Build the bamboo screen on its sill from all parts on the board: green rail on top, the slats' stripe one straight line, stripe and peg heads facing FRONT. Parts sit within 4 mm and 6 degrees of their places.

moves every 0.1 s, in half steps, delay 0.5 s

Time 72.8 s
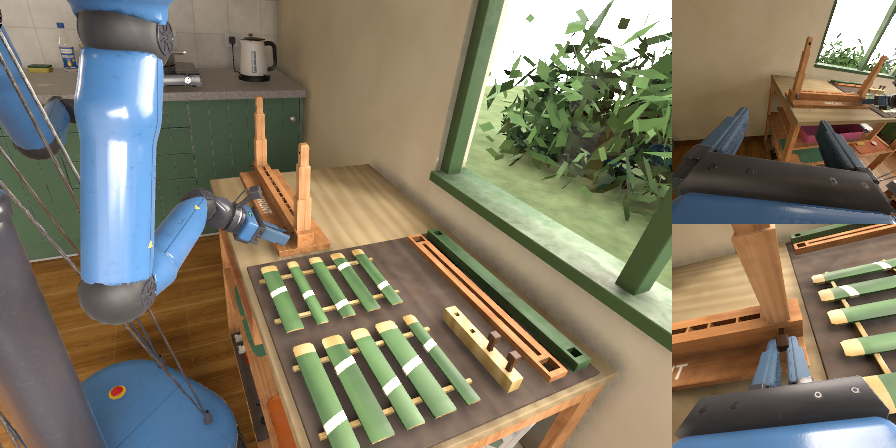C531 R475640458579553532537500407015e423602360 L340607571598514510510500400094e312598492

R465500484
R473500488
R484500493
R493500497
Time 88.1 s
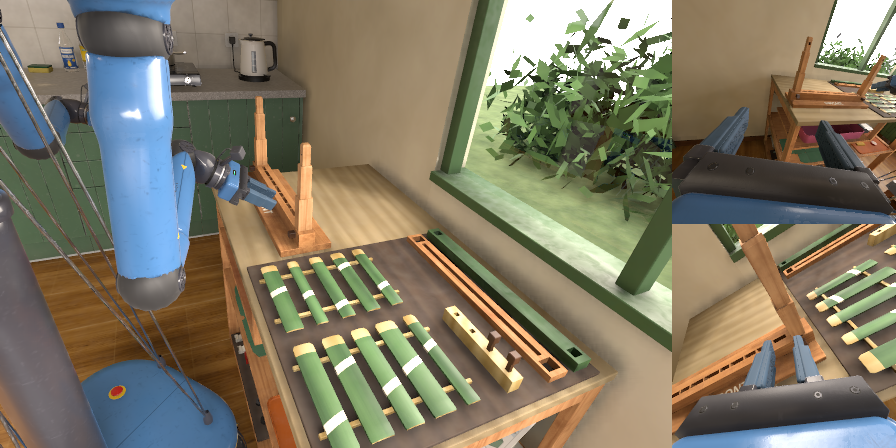C531 R466613463583552522512523403028e429607372 L340607571598514510510500400094e312598492

R541434530527522504500
R556440528526522505500
R569448523527522508500
R583456516528518511500
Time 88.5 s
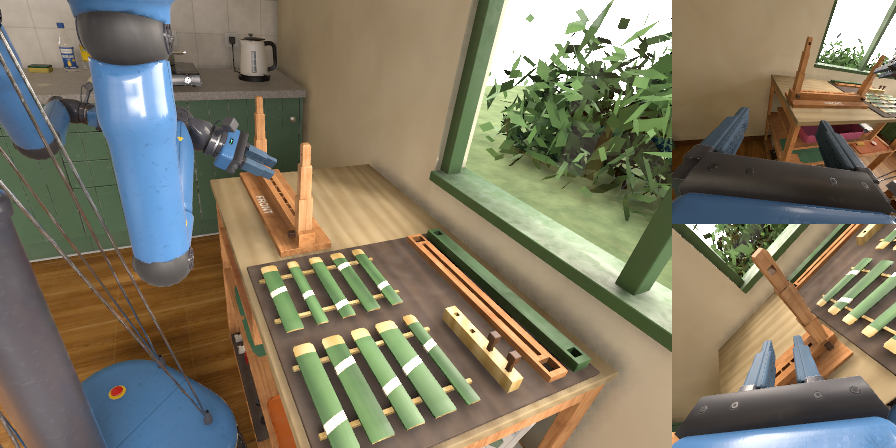C531 R466596470586548517494543410028e427610391 L340607571598514510510500400094e312598492

R592466511527514512500
R598476503524512515500
R600484497523510517500
R600494493523508517500
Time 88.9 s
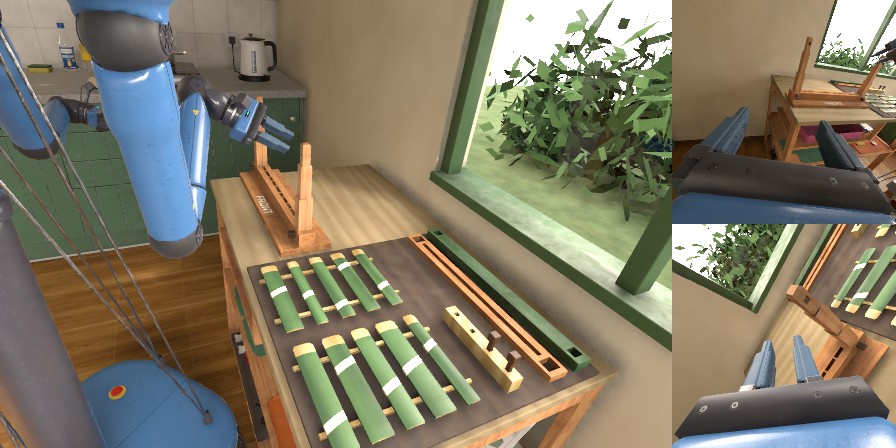C531 R477582477587548512477560423028e425610411 L340607571598514510510500400094e312598492

R601504487522506519526
R599514481520504523500
R596520478520502524500
R592526472519500526500
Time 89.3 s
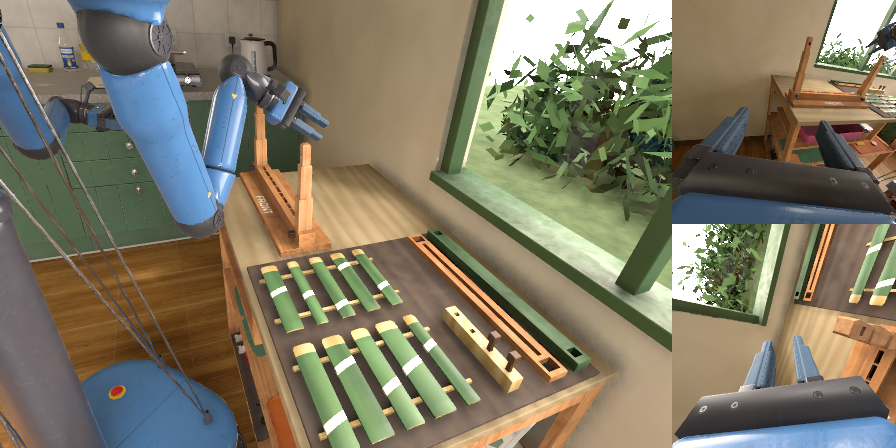C531 R498575479582556512462570440028e433606425 L340607571599514510510500400094e312598492

R589532468518500528500
R585538464515498531500
R582540460514498533500
R579540457514500533500
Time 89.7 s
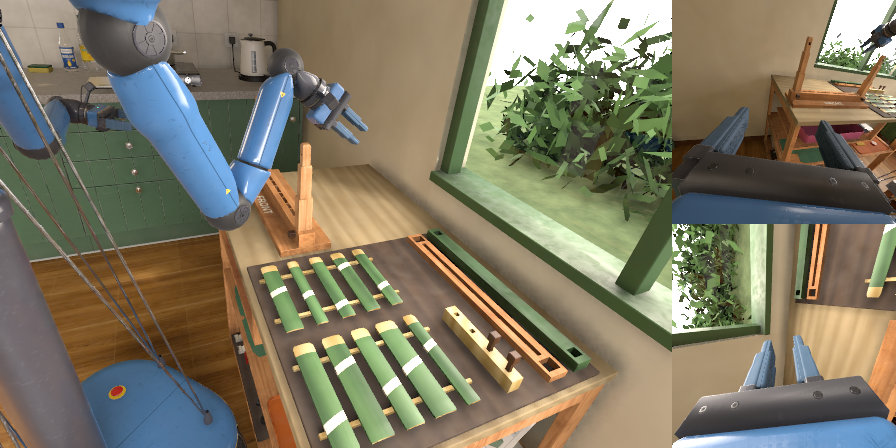C531 R520576476573566518448571454034e447603428 L340607571599514510510500400094e312598492

R576538453513500534500
R575538451513498534500
R574536448511498534500
R571534446508500535500
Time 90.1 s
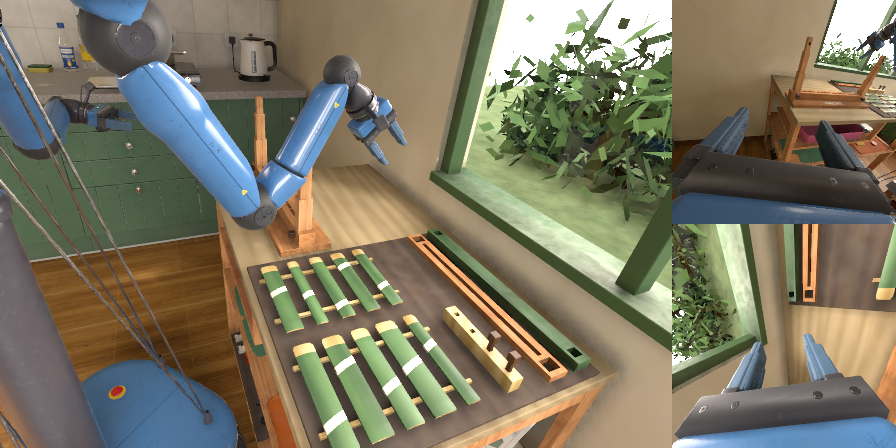C531 R540583469557577527433563462054e461599424 L340607571599514510510500400094e312598492

R568532443508500535500
R561528444507498532500
R555524446504498530500
R546520448500496529500
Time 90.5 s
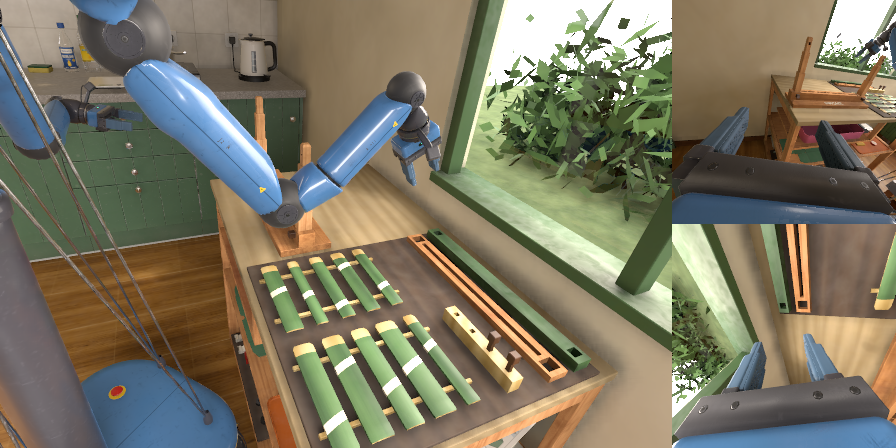C531 R557592458535587536418547467054e476593418 L340607571599514510510500400094e312598492

R535514452498496528500
R523510460497494525500
R513506466495494520500
R504502476496496514500
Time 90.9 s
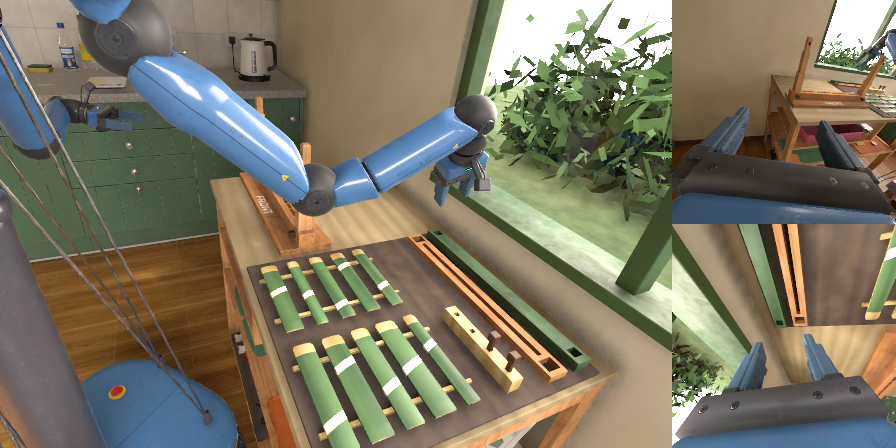C531 R572599446511590541409525468054e492581410 L340607571599514510510500400094e312598492

R500500487497498507500
R499500493498498504500
hold
hold
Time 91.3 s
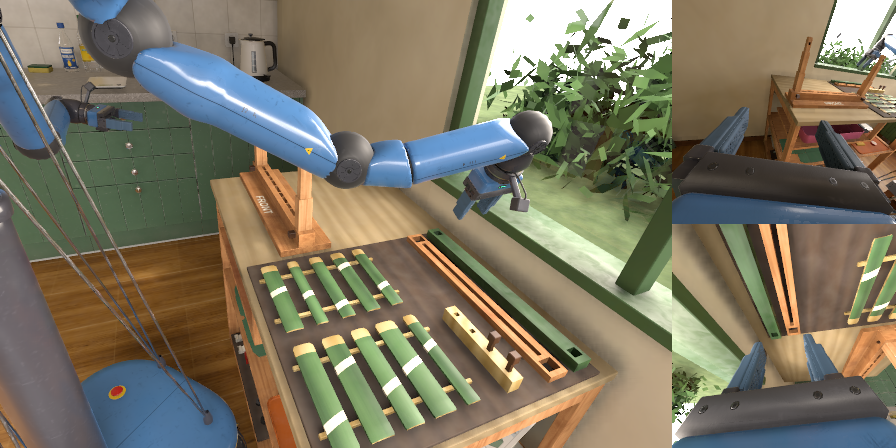C531 R579602436490591541407506464054e505563406 L340607571598514510510500400094e312598492

hold
R499504502 L500502500
R497514501e497518501 L500512500e500514500
R498526499e498532499 L500528500e500530500
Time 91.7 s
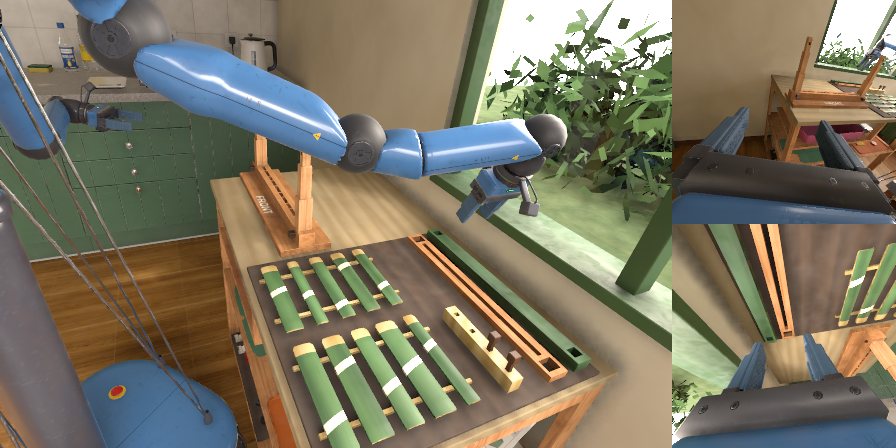C531 R579602433484591539407500462054e509555405 L340607571598514510510500400094e312598492

R500538500e500540500 L500540500e500540500
R502548501e500542500 L500548500e500542500
R500552500e500544500 L500550500e500542500
R500544500e500542500 L500544500e500540500
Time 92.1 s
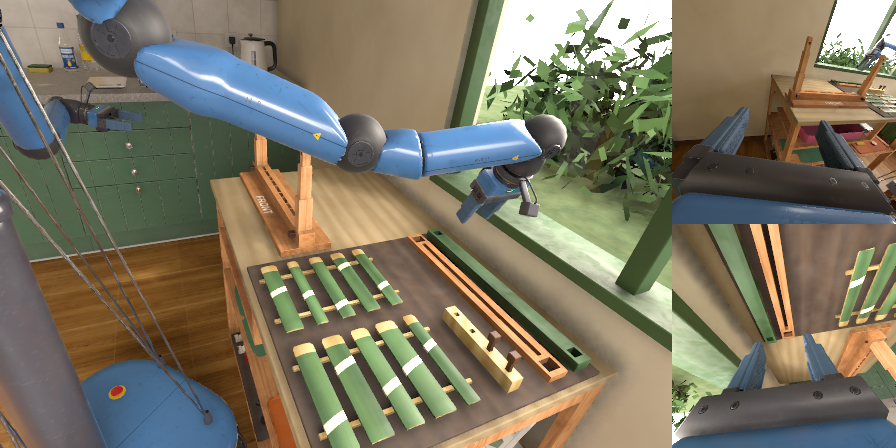C531 R579603433484591539407500462054e509555405 L340608571598514510510500400094e312598492

R501540498e500542500 L498542499e500540500
R500538500e500542500 L498540499e500542500
R500540500e500544500 L500540500e500542500
R500542500e500544500 L500542500e500542500
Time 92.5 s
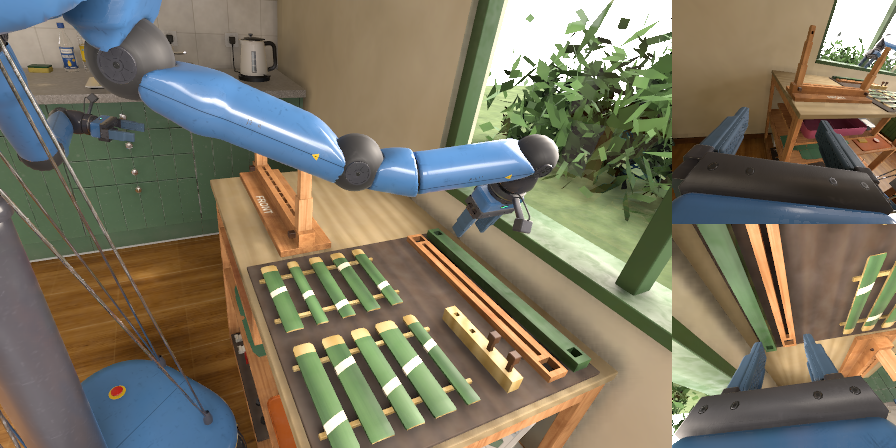C531 R579613433484591539407500462054e509564405 L340618571598514510510500400094e312606492

R500542500e500544500 L500542500e500542500
R500540500e500542500 L500540500e500542500
R500534500e500542500 L500534500e500542500
R500520500e500534500 L500522500e500534500
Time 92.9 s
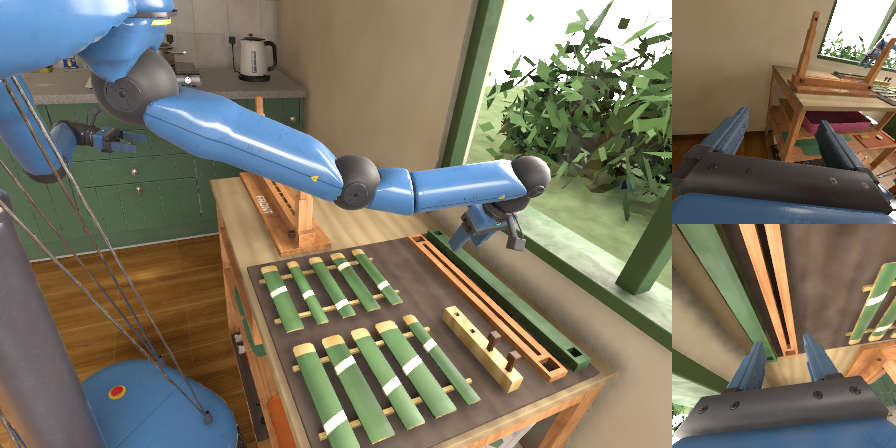C531 R579622433484591539407500462054e509573405 L340627571598514510510500400094e312615492

R500506500
hold
hold
hold
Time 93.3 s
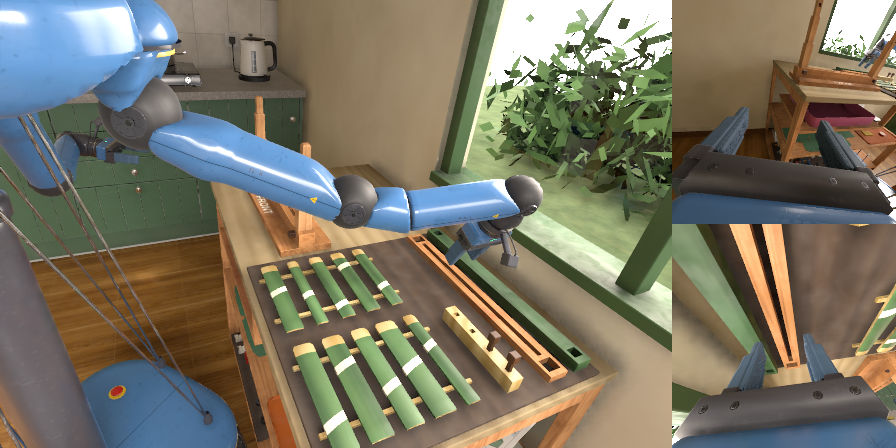C531 R579632433484591539407500462054e509583405 L340637571598514510510500400094e312624492

R498502499
R500504500
R500510500
R500520500
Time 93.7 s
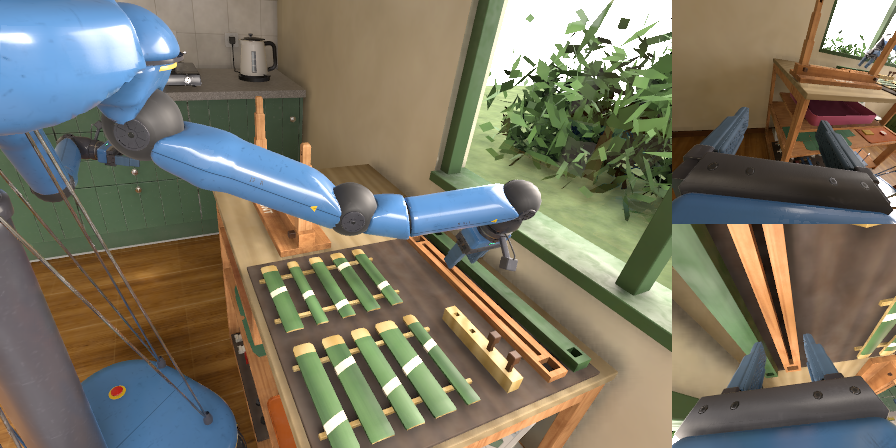C531 R579633433484591539407500462054e509587405 L340638571599514510510500400094e312629492

R500534500
R500540500
R500536500
R501528498
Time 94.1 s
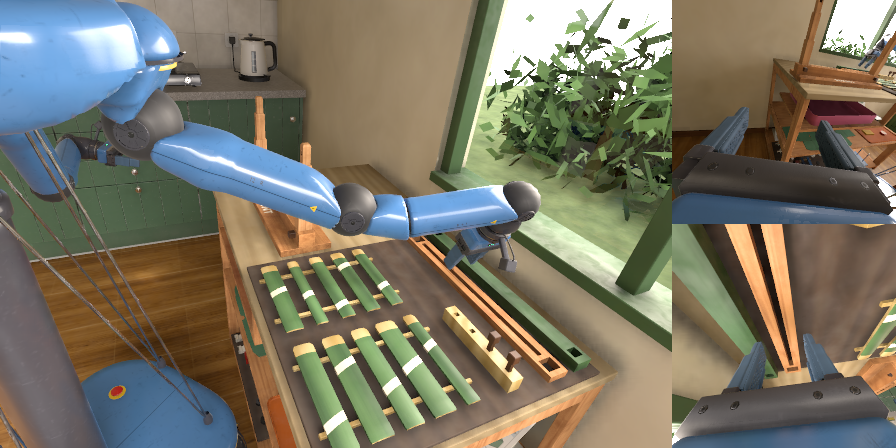C531 R579634433484591539407500462054e509587405 L340638572598514510510500400094e312629492

R501518498
R500512500
hold
R500500500
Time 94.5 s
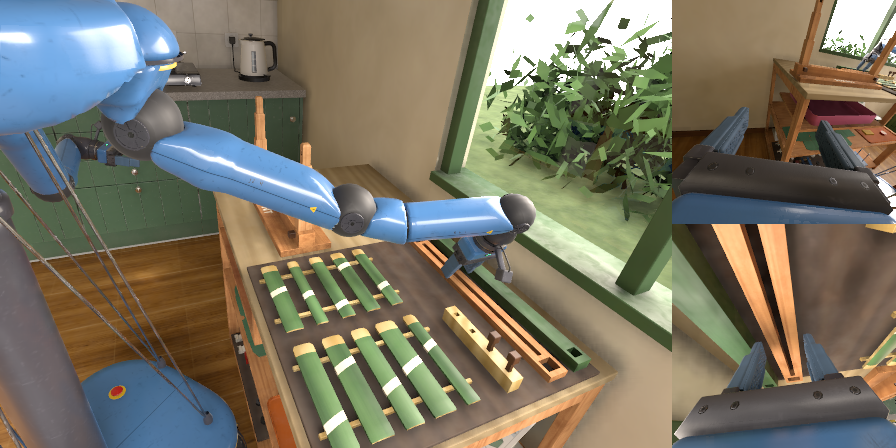C531 R579641433484591539407500462054e509587405 L340638571598514510510500400094e312629492

R498500499500500500460
R498500499500500500460
R500500500500500500460
R500498500500500500460
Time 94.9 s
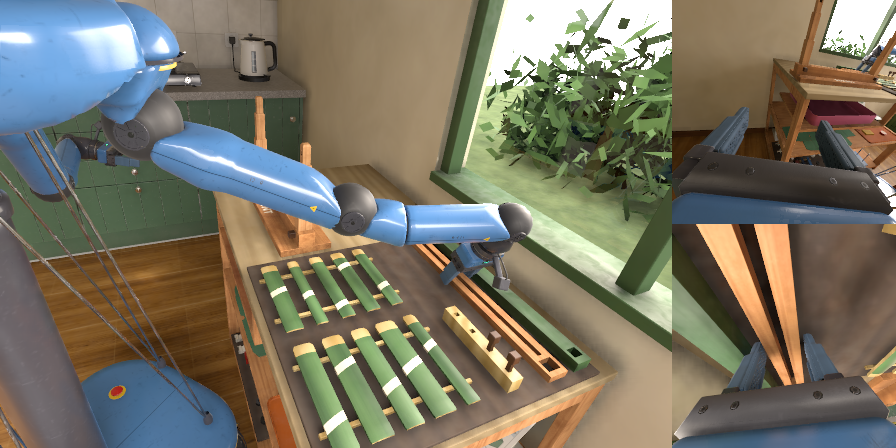C531 R579645433484591539407500462054e509587405 L340638571598514510510500400094e312629492

R500498500500500500490
R500498500500500500490
R500498500500500500490
hold
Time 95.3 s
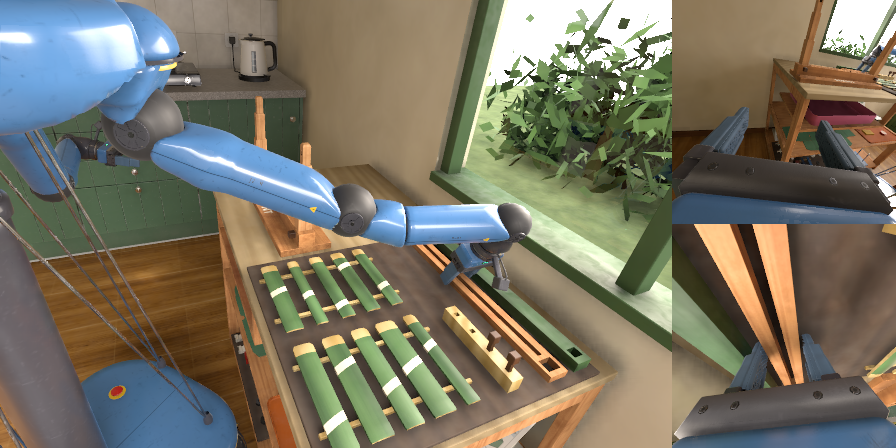C531 R579645433484591539407500462044e509587405 L340638571598514510510500400094e312629492

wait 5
R501498498
hold
hold
R498498499
R498496499 L498496499
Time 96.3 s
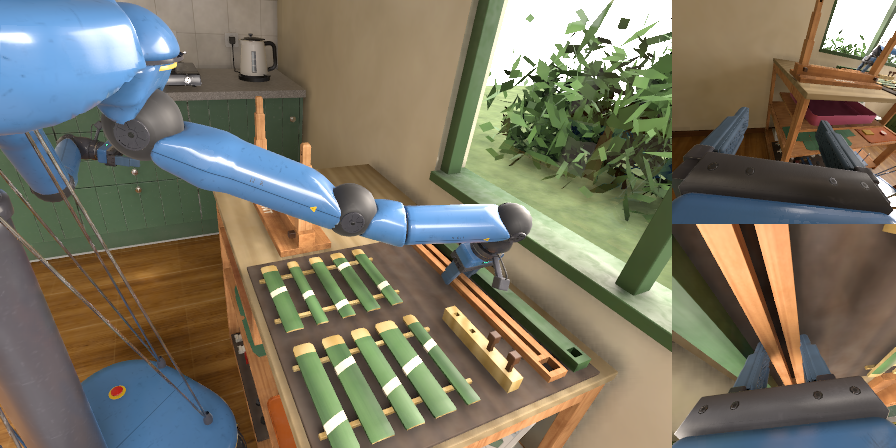C531 R579645433484591539407500462043e509587405 L340638571598514510510500400094e312629492

R500490500e498494499 L498490499e500492500
R500480500e500482500 L500482500e500482500
R501470498e498474499 L500474500e500472500
R501464498e498468499 L500466500e500466500
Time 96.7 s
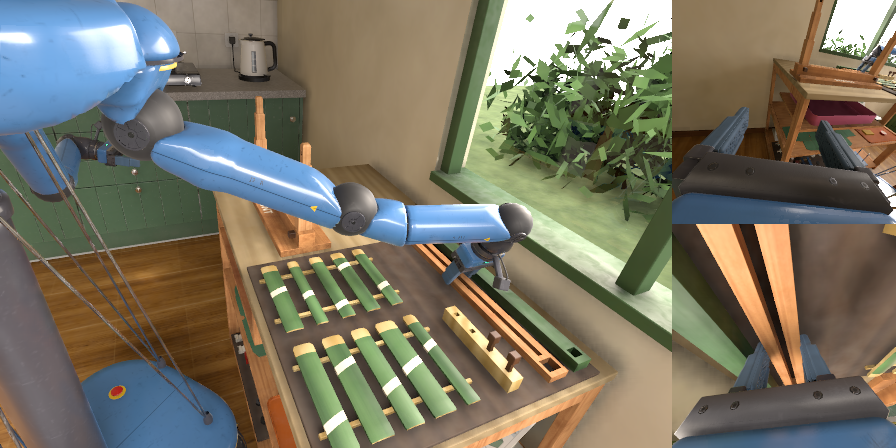C531 R579645433484591539407500462043e509587405 L340638571598514510510500400094e312629492

R498456499e498466499 L498460499e500462500
R500450500e498464499 L499452497e500460500
R500454500e500462500 L498454499e501462498
R500458500e500462500 L500460500e500462500
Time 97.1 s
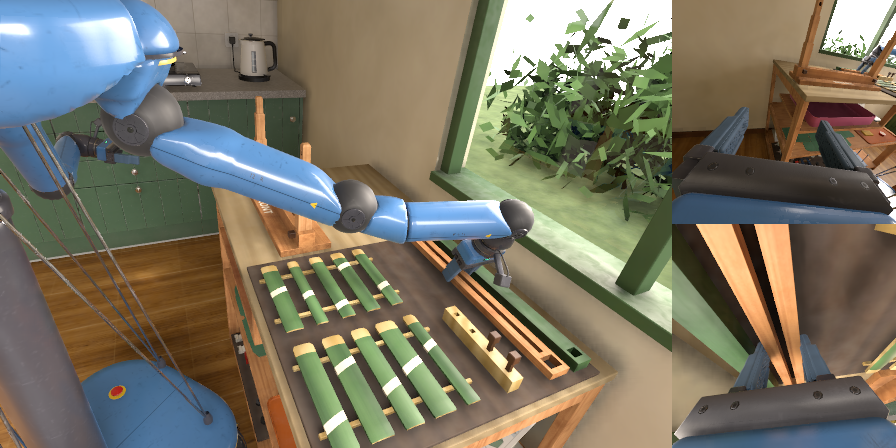C531 R579642433484591539407500462043e509585405 L340635572598514510510500400094e312627492

R500460500e500464500 L500462500e500462500
R500462500e498464499 L500464500e500462500
R498462499e498464499 L500464500e500462500
R498462499e498462499 L500462500e500460500
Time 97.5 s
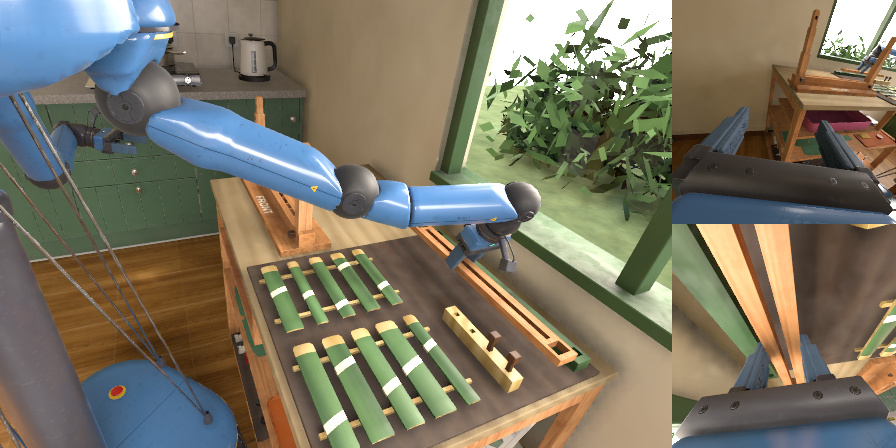C531 R579632433484591539407500462043e509578405 L340626571598514509510500400094e312619492

R501458498e500460500 L498460499e500460500
R501458498e500462500 L498462499e500462500
R500462500e500464500 L500462500e500462500
R500462500e500464500 L500462500e500462500
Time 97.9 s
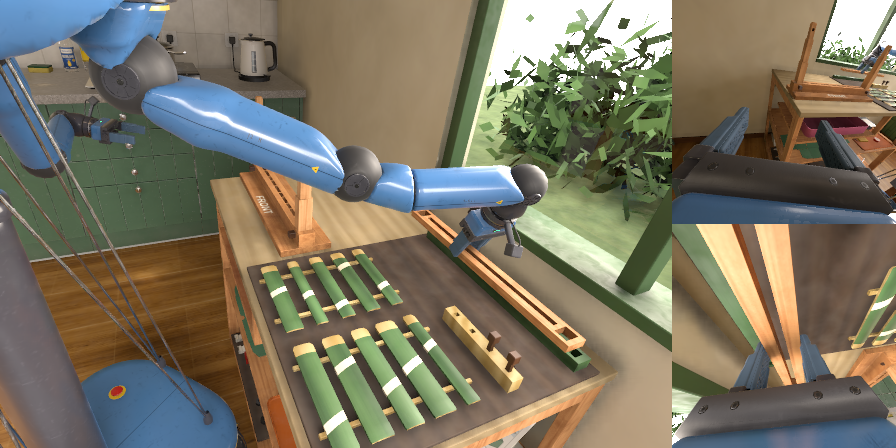C531 R579624433484591539407500462043e509569405 L340617571598514510510500400094e312611492

R500462500e500464500 L500464500e500462500
R498462499e498464499 L498464499e500462500
R498462499e498462499 L498462499e500460500
R501458498e500460500 L498460499e500460500
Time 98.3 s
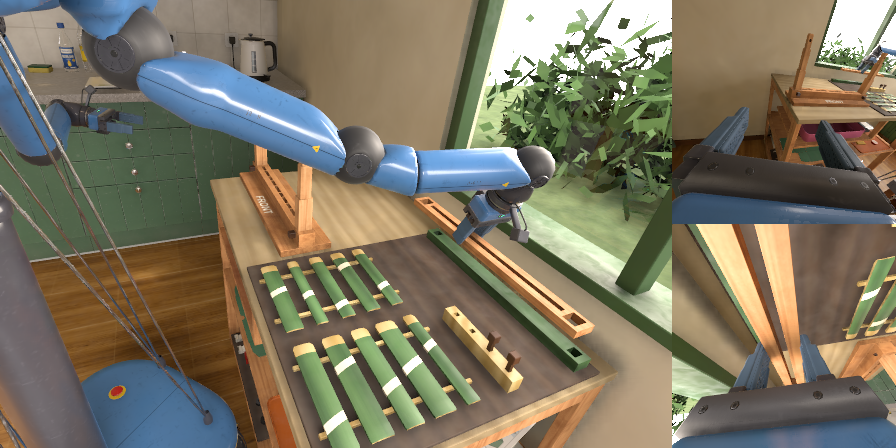C531 R579615433484591539407500462043e509560405 L340609571598514510510500400094e312602492

R501458498e500462500 L500462500e500462500
R500462500e500464500 L500464500e500462500
R500462500e500464500 L500462500e500462500
R500462500e500464500 L498462499e500462500
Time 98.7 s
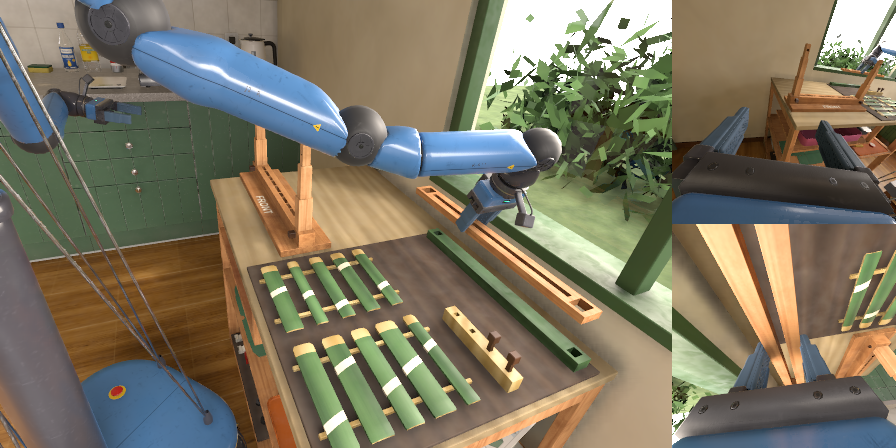C531 R579607433484591539407500462043e509552405 L340600571598514510510500400094e312594492

R500460500e498464499 L498462499e500462500
R498460499e498464499 L500462500e500462500
R498462499e500462500 L500464500e500462500
R500462500e500462500 L498464499e500462500
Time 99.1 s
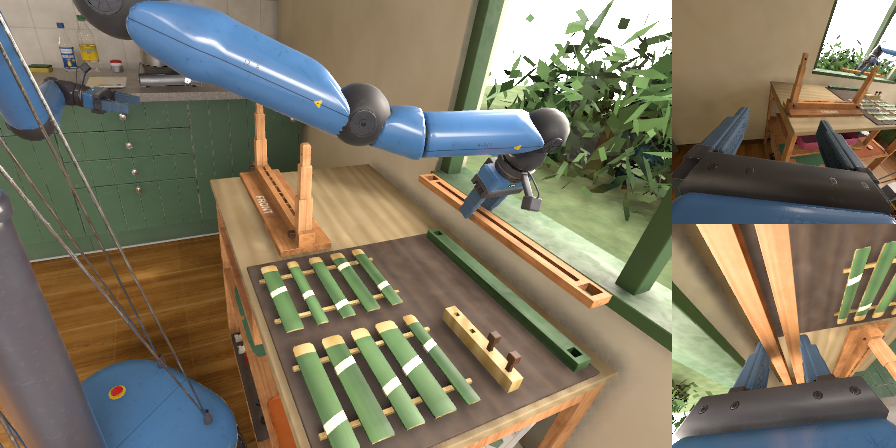C531 R579599433484591539407500462043e509543404 L340592571598514510510500400094e312585492

R500460500e500462500 L498460499e500462500
R500460500e500462500 L500462500e500462500
R501460498e500462500 L500462500e500462500
R499464497e498464499 L500466500e500462500
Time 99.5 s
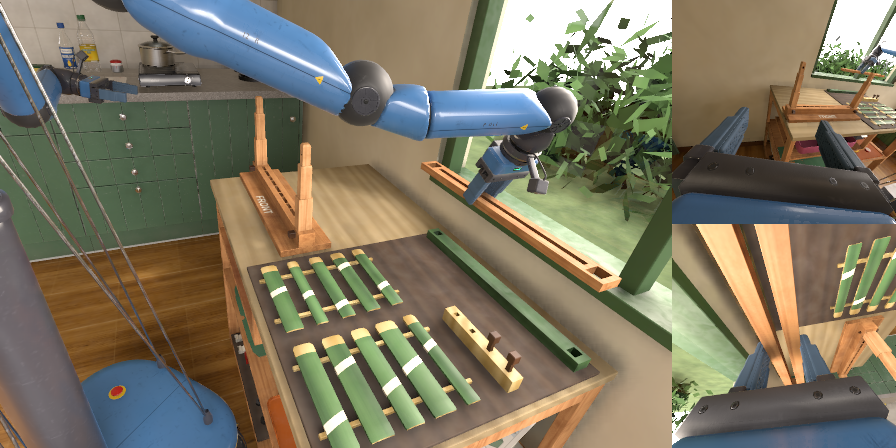C531 R579590433484591539407500462043e509535405 L340583571598514510510500400094e312577492

R498472499e498462499 L498472499e500460500
R500482500e500472500 L498482499e500472500
R500490500e500488500 Le500488500
L500496500
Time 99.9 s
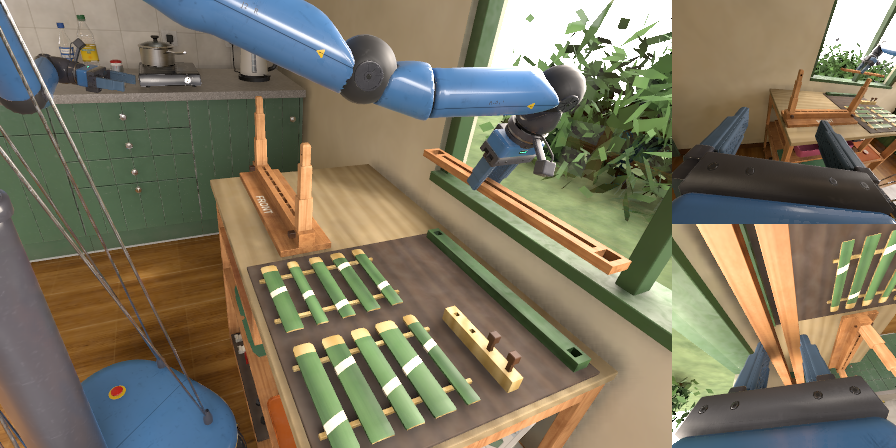C531 R579582433484591539407500462043e509527405 L340575571598514510510500400094e312568492

hold
hold
hold
R500496500
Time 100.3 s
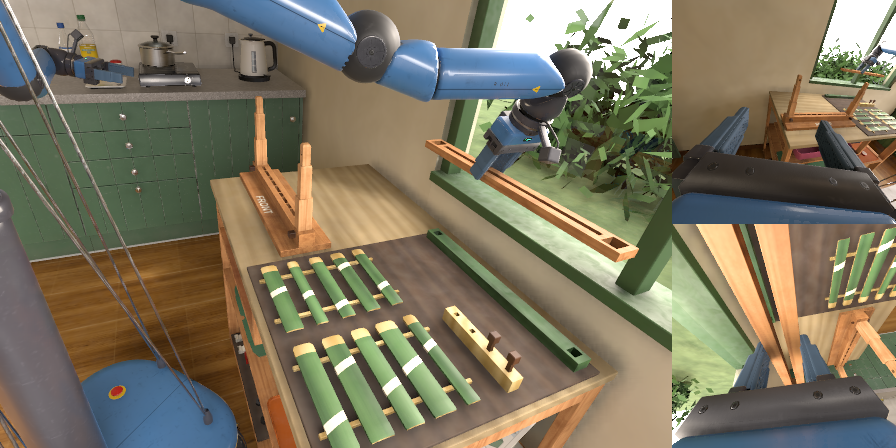C531 R579577433484591539407500462043e509519405 L340570571598514510510500400094e312560492

R495496511
R487498525502502501500
R473500545
R460498563504500500500
R450498576504500500500
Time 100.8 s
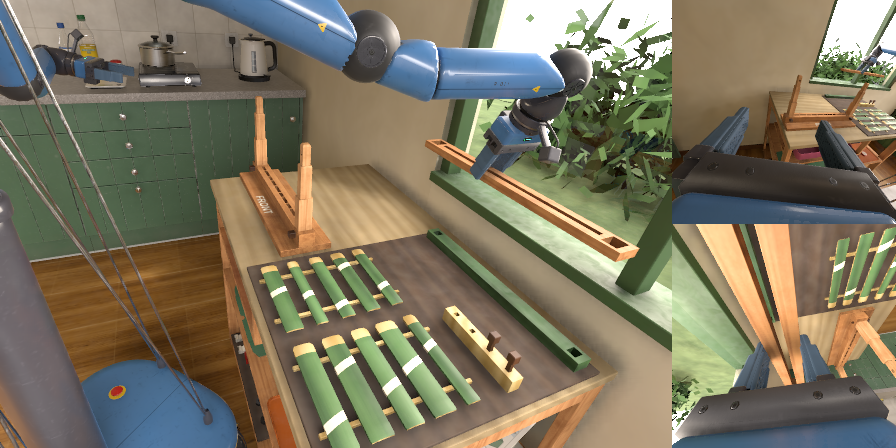C531 R579577433484591539407500462043e509519405 L340570571598514510510500400094e312560492

R442496579504502500500
R437494581504502500500
R436494578504500500500
R435492576505500498500
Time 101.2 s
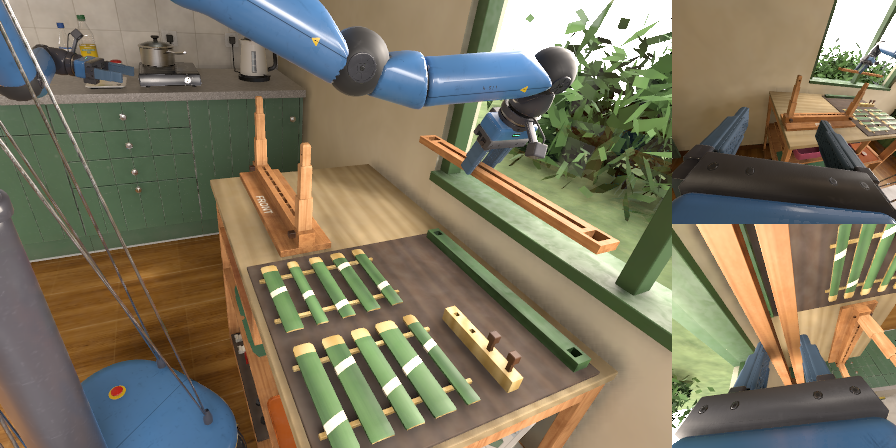C531 R575577441484590540407500463043e506524407 L340570571598514510510500400094e312560492

R433490575505502498500
R429488573503502497500
R427486572503500497500
R429486569503502497500
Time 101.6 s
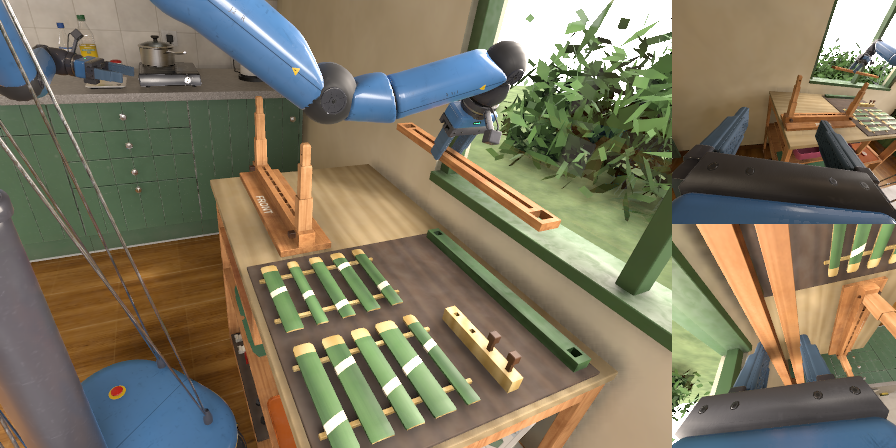C531 R562576458485589543407502464043e496538414 L340570572598514510510500400094e312560492

R427484568503502497500
R426482565503502497500
R425482563502502496500
R423482562501502498500
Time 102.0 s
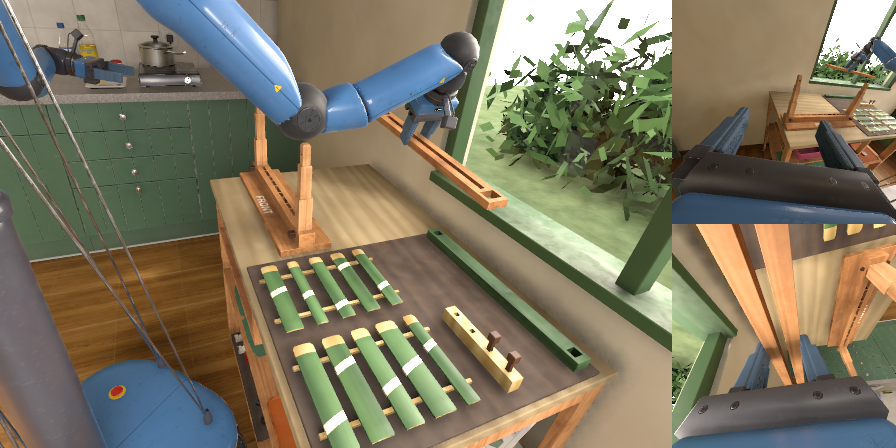C531 R547574475488588546406505466043e485548420 L340570571598514510510500400094e312560492

R422480561503502499500
R421480558503502499500
R420480556501502498500
R416482554501502498500
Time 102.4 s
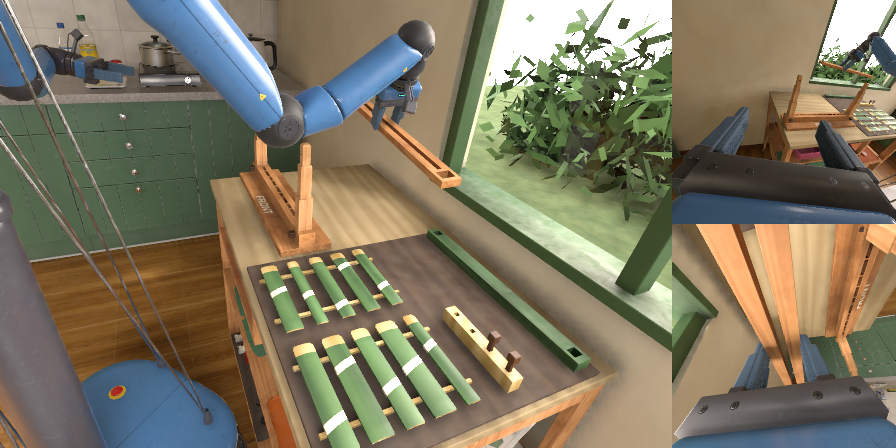C531 R530571490491587549406508468043e475554425 L340570572598514510510500400094e312560492

R413482551500502500500
R413486546500502500500
R411488545
R408492542497500501500
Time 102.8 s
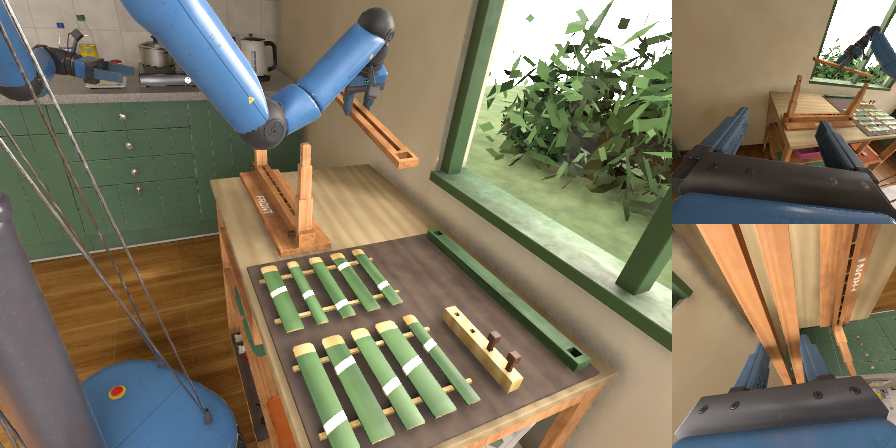C531 R513567504494586550405510470043e465558430 L340570572598514510510500400094e312560492

R406498538495498502500
R405508534494496504500
R408516528492492507500
R418526522490488507500
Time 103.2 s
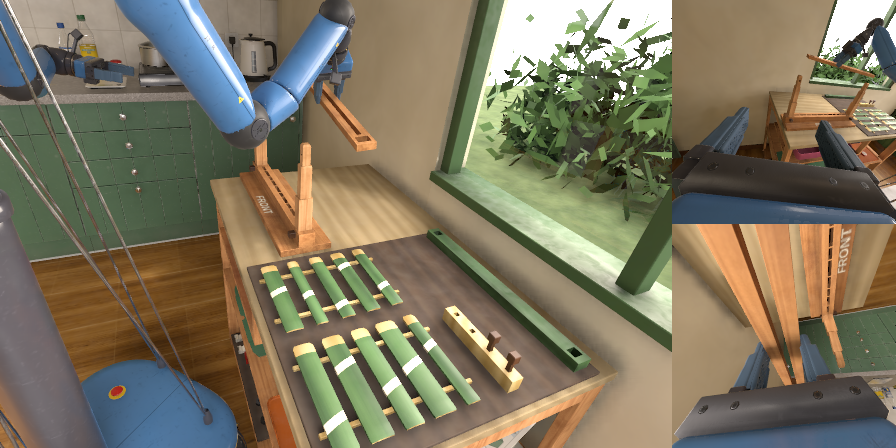C531 R494564515495586550404511473043e457560435 L340570572598514510510500400094e312560492

R432532515490488507500
R453528507490490507500
R472518503494492504500
R487508500
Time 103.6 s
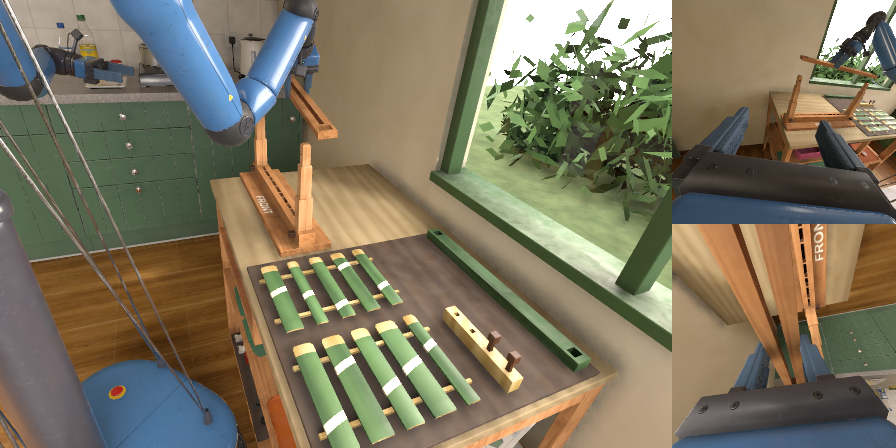C531 R473565524493588547405508470043e448561439 L340570572598514510510500400094e312560492

hold
hold
hold
R501504498
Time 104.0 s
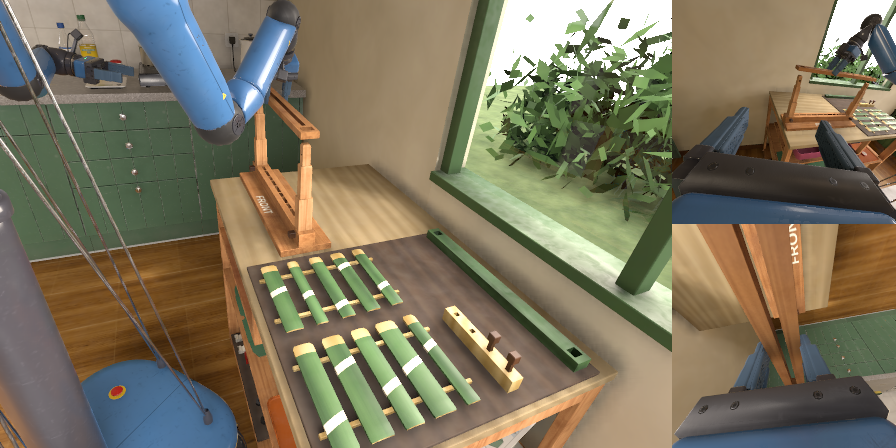C531 R459571527485591539407501463043e443561441 L340570572598514510510500400094e312560492

R501512498
R499520497
R499526497
R499530497498500499500
R501534498
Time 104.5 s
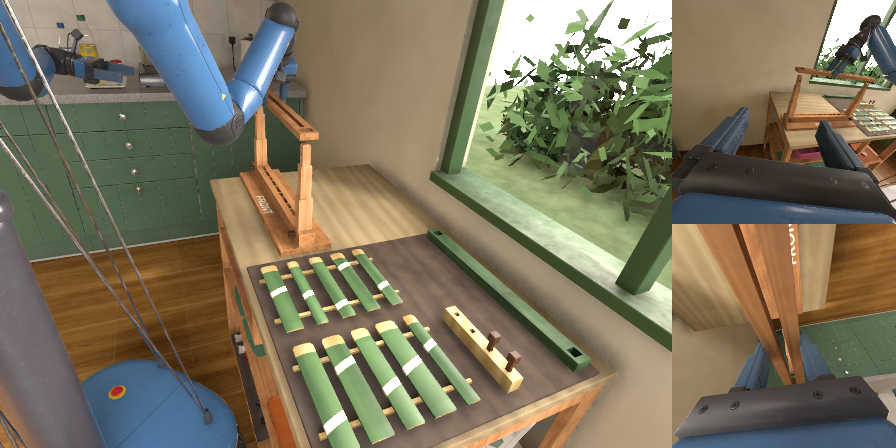C531 R458572527484591539408501462043e442561441 L340570571598514510510500400094e312560492

R500540500
R501544498
R501538498
R501532498
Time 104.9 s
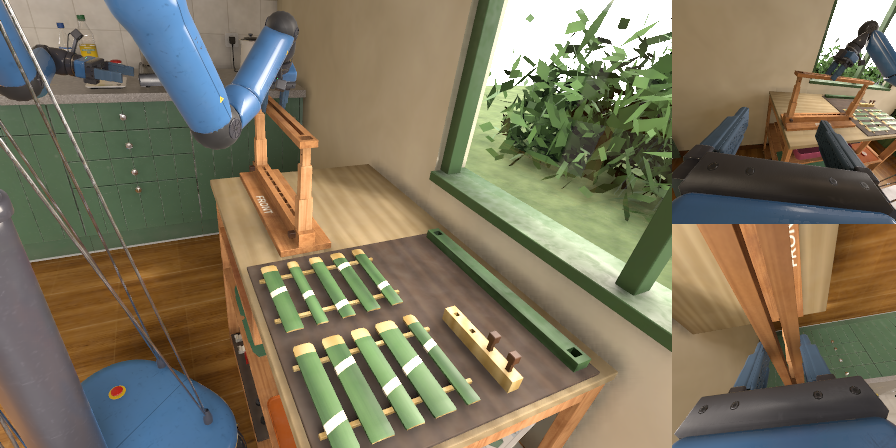C531 R458577527484591539408500461043e442562439 L340570572598514510510500400094e312560492

R501538498
R500550500
R500558500
R499562497
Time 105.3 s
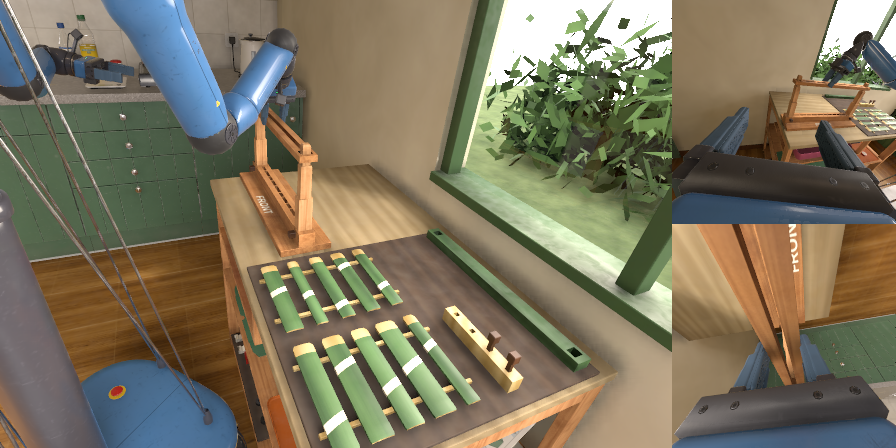C531 R458587527484591538408500461043e440564436 L340570572598514510510500400094e312560492

R499554497
R501542498
R501526498
R500514500
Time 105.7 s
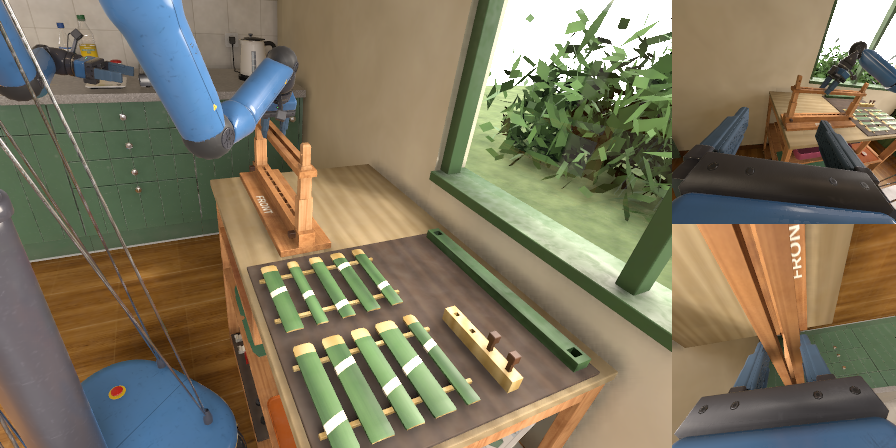C531 R458597527484591538408500461043e439565433 L340570571598514510510500400094e312560492

R500506500
hold
hold
R499498497500500500513
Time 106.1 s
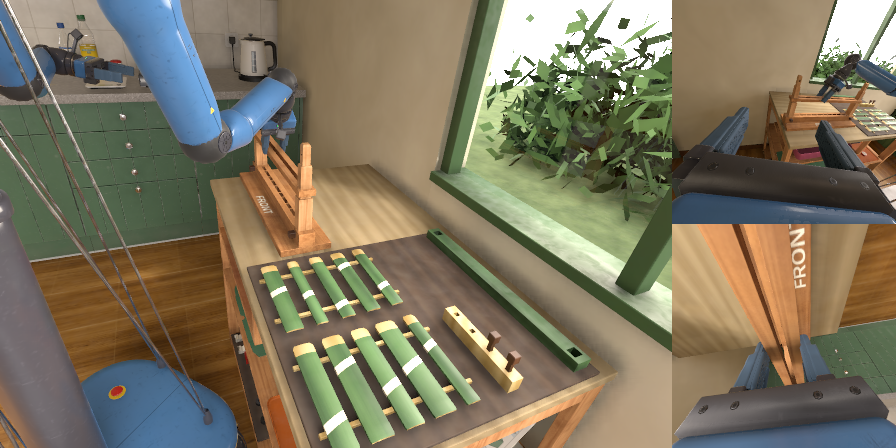C531 R458608527484591538408500461043e438567431 L340570572598514510510500400094e312560492

hold
hold
hold
hold
R500500500
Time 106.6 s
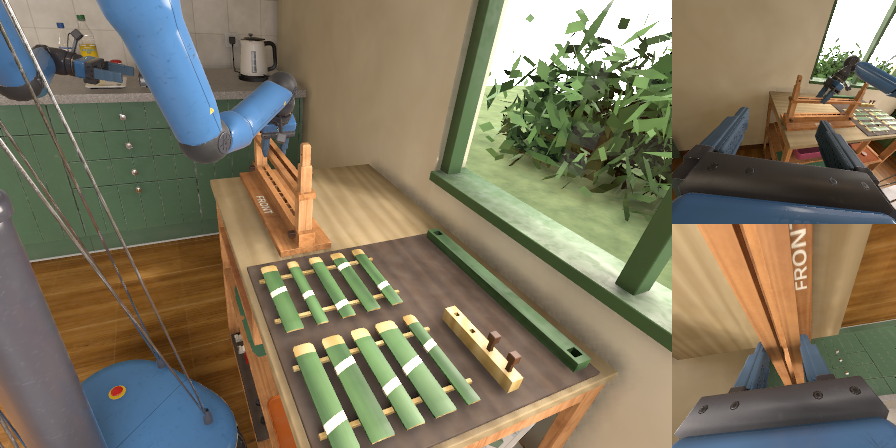C531 R458610527484591539408501462043e438567430 L340570572598514510510500400094e312560492

hold
hold
hold
hold
